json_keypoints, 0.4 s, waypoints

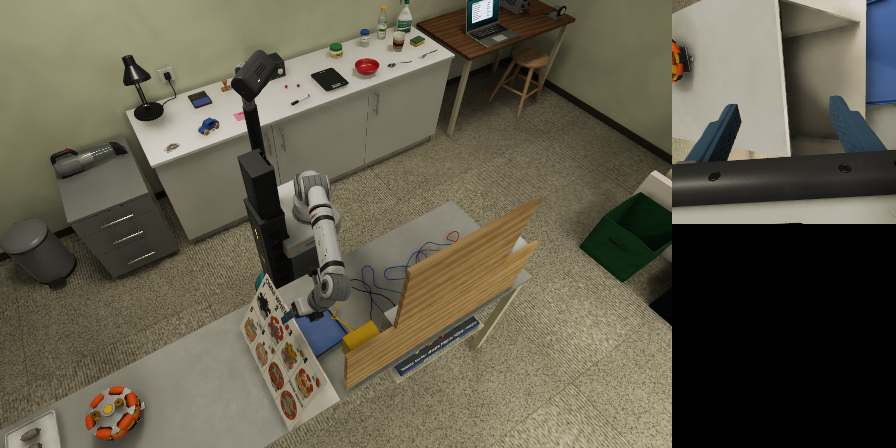R -286 -546 303, -45 30 -84, 88 -2 -48, 80. Base. Camera -477 -1093 1481, 33 53 -78, 85 -53 -1
{"arm": {"points": [-231.1, -582.1, 403.5, -329.1, -544.5, 327.1, -242.0, -546.5, 279.1]}, "base": [0.0, 0.0, 0.000]}

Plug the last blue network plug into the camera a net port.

{"arm": {"points": [-254.8, -581.4, 360.7, -331.8, -544.0, 272.8, -286.6, -545.0, 247.9]}}
